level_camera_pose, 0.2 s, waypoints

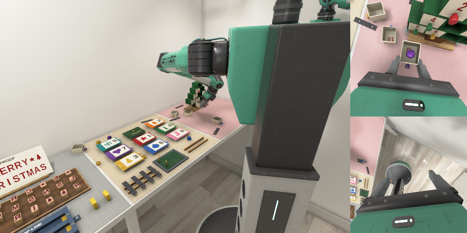R 719 122 1000, 0 100 0, 98 0 -20, 110. L 179 513 1254, -38 86 33, 67 1 74, 47. Base. Camera 1366, -2 43 90, 100 6 0
R680531500500600500598500480110 L545628564462586533567501574047 B500500500

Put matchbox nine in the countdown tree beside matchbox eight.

L555628573464587535570501572044
